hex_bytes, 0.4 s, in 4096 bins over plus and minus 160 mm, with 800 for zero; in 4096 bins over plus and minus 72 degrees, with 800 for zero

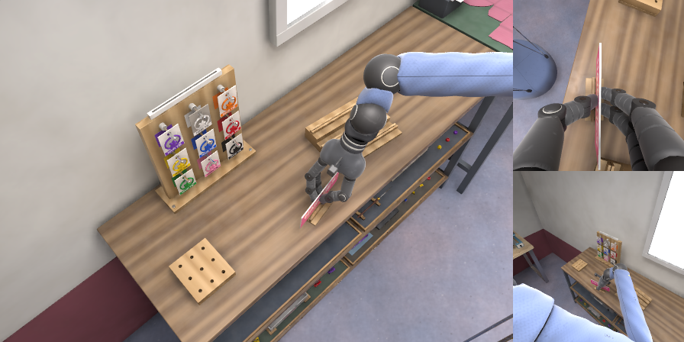R 119 997 578, -34 92 -21, -76 -14 63, 0, tips 0 -11 176, 15 8 178, -15 9 178. Base. Camera 1069, -4 83 55, 100 5 0

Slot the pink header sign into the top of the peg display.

A579B34437EE7E5822FFF800800800800800800800800800800800800
